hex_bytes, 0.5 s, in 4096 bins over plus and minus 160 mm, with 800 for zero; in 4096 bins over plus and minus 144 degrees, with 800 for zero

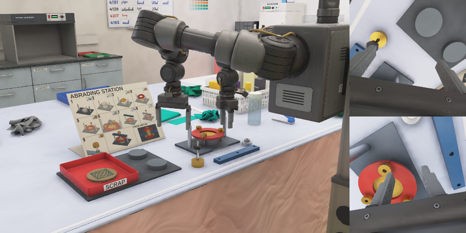R 223 485 1562, 0 100 1, 43 1 -90, 50. L -13 425 1364, 0 100 0, -93 0 37, 110. Base. Camera 596, 0 28 96, 100 2 0

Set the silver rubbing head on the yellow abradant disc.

C259479458027FC7598B3800800800800800800000800800800
